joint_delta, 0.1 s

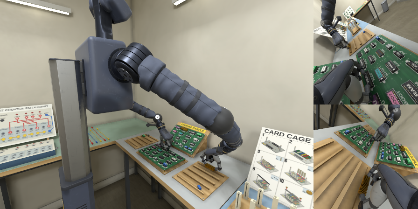R joints 45 39 -73 54 112 -58 -99, 508 -266 15, 0 0 -100, -1 100 0, 33, tips 15 13 112, 15 79 111, 7 44 69, -10 40 61, -21 39 55. L joints 45 30 -84 78 86 -41 -56, 445 49 21, 0 0 -100, 0 100 0, 19, tips 17 -23 106, 17 -70 108, 6 -43 74, -10 -40 66, -22 -39 59. Torso joints 861. Base. Camera -169 -650 506, 60 78 -18, 79 -61 0

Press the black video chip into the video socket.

R504510501518497498512485t500507499i501493499m500500498r500500498l500500498 L493493502485505503486499t499500500i500501500m500500500r500500500l500500500 B500500500
